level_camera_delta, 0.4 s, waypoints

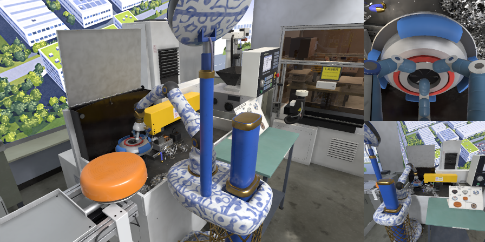R -326 704 1397, -12 99 8, -89 -7 -44, 29, tips 0 -23 132, 20 11 132, -20 11 132. Base. Camera 947, -1 38 93, 100 4 0

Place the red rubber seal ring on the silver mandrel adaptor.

R495487503500500500501t500500500i499500500m500500500
